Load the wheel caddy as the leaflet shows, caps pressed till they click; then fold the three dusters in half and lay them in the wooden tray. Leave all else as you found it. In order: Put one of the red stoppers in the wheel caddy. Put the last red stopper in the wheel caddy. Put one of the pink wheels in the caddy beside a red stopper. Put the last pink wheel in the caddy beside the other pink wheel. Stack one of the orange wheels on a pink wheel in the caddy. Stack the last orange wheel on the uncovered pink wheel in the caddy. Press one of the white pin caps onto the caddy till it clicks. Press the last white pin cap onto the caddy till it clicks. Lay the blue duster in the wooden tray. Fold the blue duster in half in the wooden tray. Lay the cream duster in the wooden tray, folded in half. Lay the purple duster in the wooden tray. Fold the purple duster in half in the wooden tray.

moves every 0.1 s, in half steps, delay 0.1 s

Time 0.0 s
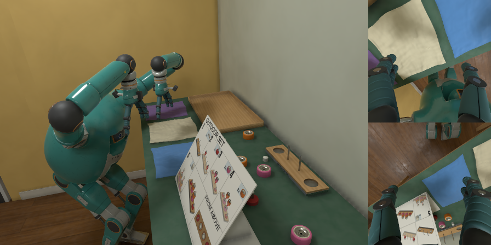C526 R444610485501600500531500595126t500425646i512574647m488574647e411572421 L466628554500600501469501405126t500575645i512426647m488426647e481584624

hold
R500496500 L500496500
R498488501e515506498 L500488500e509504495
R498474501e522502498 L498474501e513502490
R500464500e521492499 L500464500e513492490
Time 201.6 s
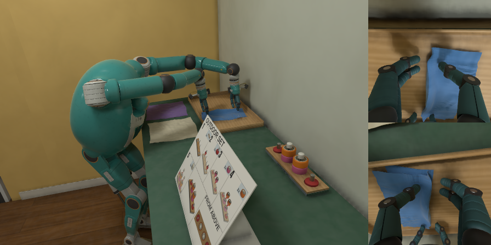C526 R521660618516599502485500599039t500473645i512529646m488528646e470594555 L567661625507600501515500401036t500526645i512473646m488473646e502595665

R500506500502500500500t500498501i500499501m500501501
Li500499500
hold
hold
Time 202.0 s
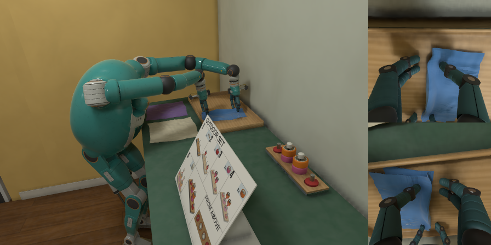C526 R521661618515599503485499599037t500473646i512527647m488527647e470595555 L567663625507600501515500401038t500528646i512473647m488472647e502596665

Rt500505500i500495500m500495500 Lt500494500i500505500m500506500
hold
Rt500505500i500495500m500494500 Li500505500m500506500
Rt500505500i500494500m500494500 Lt500494500i500505500m500506500
Rt500505500i500494500m500495500 Lt500494500i500505500m500506500
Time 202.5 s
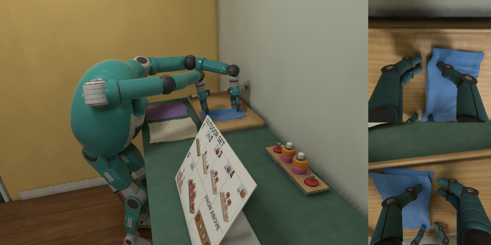C526 R521661618515599503485499599029t500477646i512524647m488522647e470595555 L567663625507600501515500401028t500522646i512477647m488478647e502596665

Rt500505500m500494500 Lt500494500i500505500m500506500
Rt500505500i500493499m500494500 Lt500494500i500505500m500506500
Rt500505500i500493499m500494500 Lt500494500i500505500m500506500
Rt500505500m500494500 Lt500494500i500505500m500506500
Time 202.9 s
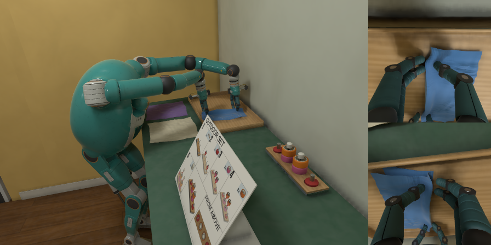C526 R521661618515599503485499599017t500483646i512519647m488516647e470595555 L567663625507600501515500401015t500515646i512483647m488485647e502596665

Rt500505500i500494500m500494500 Lt500494500i500505500m500506500
Rt500505500i500495500m500494500 Lt500494500i500506500m500506500
Rt500505500i500495500m500494500 Lt500494500i500506500m500507500
Rt500506500i500494500m500493500 Lt500493499i500506499m500507499
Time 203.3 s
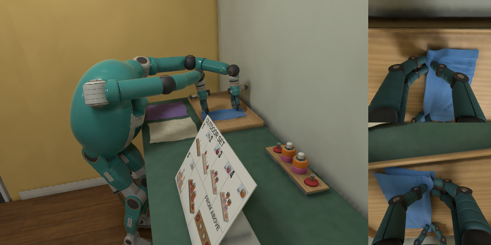C526 R522661618515599503485499599007t500487646i512514647m488510647e470595555 L567663625507600501515500401003t500509646i512488647m488491647e502596665

Rt500507499i500494500m500493499 Lt500493499i500507499m500507499
Rt500502499m500492499 Lt500497499i500507499m500508498
Ri500492499m500492499 Lm500504498
Ri500492499 Li500507499
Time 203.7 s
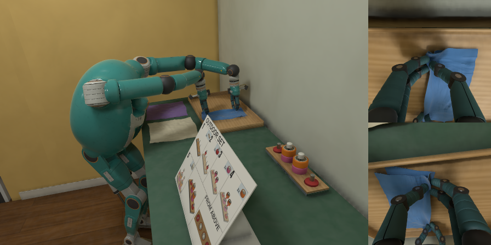C526 R522661618516599503485499599002t500489647i512511648m488506648e470595555 L567663625507600501515500401000t500507647i512492647m488492649e501596665

Lt500496498i500505499m500505498
Ri500492499m500496498 L500500498t500491496i500505497m500509496
Rt500504498i500496498m500495498 Lt500486494i500509495m500513495
Rt500510496i500493496m500492496 Lt500483492i500511494m500515494
Rt500514494i500489494m500488494
Rt500516493i500488494m500486493
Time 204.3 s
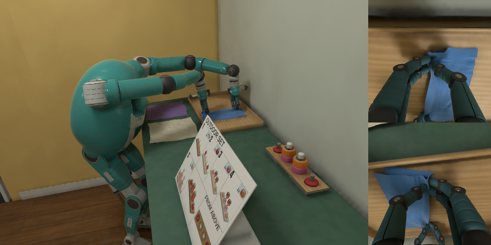C526 R522661618515599503485499599000t500488646i512506647m488504648e470595555 L566663624507600501515500401000t500507646i512494647m488494648e502596665

hold
hold
R500498502 L502496502
R499494504 L502492502500500498500
R497488505500500498500 L501486504
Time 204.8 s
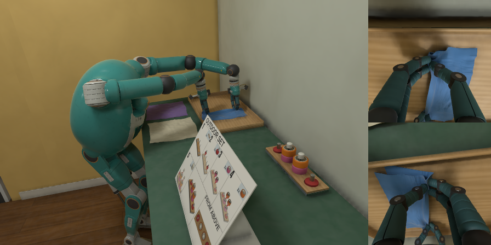C526 R522661618516599503485499599000t500489646i512504646m488503648e470595555 L567662625507600501515500401000t500507646i512494647m488494648e502596665

R497482505501500496500 L501482506501500496500
R497478505501500496500 L501480506
R497480505501500496500 L501480506501500496500
R499480504i500491496 L501478504501500496500
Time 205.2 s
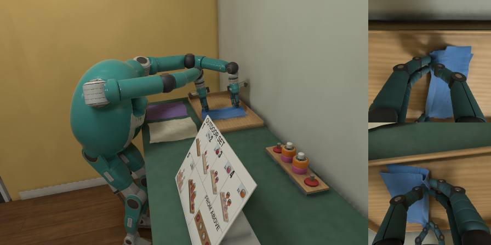C526 R521657619518598503485499599000t500489646i512504646m488502647e471593554 L567659626509600502515500401000t500507646i512494647m488494648e501594667

R499480504 L503478505501500496500
R499478504500500498500 L503478505501500496500
R497480504 L501480504
R498482502 L502482502500500498500
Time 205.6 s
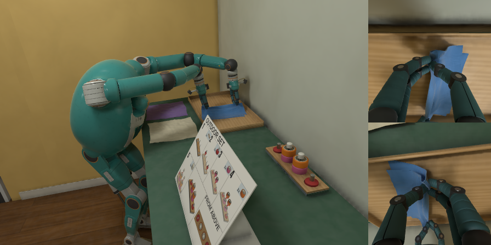C526 R521653620520598504485499599000t500489646i512504646m488502647e471591554 L567654627512599502515501401000t500507646i512494647m488494648e500592668

R498484502 L502484502500500498500
R498488502 L502488502
R498494502 L502492502500500498500
hold
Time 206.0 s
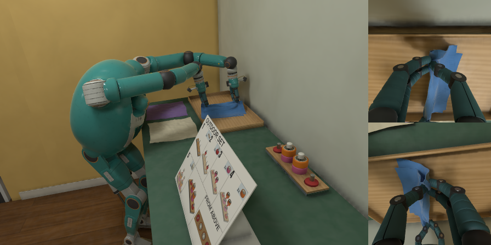C526 R521650620520598504485499599000t500489646i512504646m488502647e472589554 L567651627513599503515501401000t500507646i512494647m488494648e500590669

R498500500500500500500
R498500500
hold
hold
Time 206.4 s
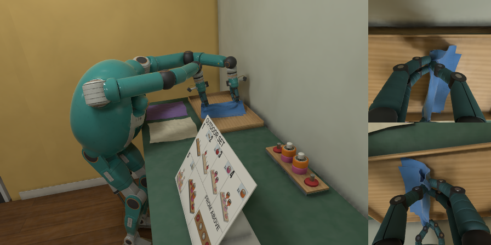C526 R521649620520598504485499599000t500489646i512504646m488502647e472589553 L567651627513599503514501401000t500507646i512494647m488494648e499590669

R497504504500502500500 L502504500498500500500
R496508507500502498500 L500508502496502499500
R495514513501504496500 L497512505495504497500
R495518515501504496500 L496516507493504496500
R494518517499504496500e485502522 L496520507491504496500
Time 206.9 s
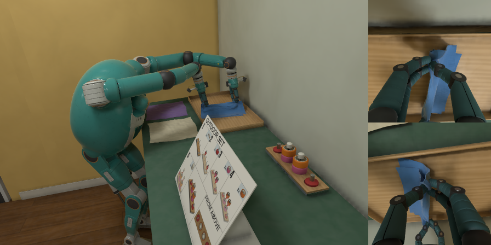C526 R521650621522598504486499599000t500489646i512504646m488502647e471589554 L567652627514599501513499401000t500507646i512494647m488494648e498591671

R494518517499504496500 L497520505491506496500
R495520515501506496500 L497520505491506496500
R495522515501506496500 L497522505491506496500
R497520514501506496500 L499520506491506496500
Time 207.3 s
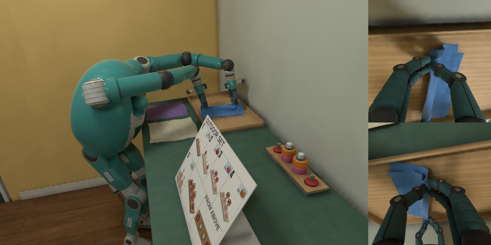C526 R520654625525597503490500599000t500489646i512504646m488502647e468591559 L566656629517598493509492401000t500507646i512494647m488494648e496592675

R495520515501506496500 L497518505490506498500
R496520511 L497518505490504498500
R496516511500504498500 L499514504492504498500
R498512508500504498500 L500512502494504499500
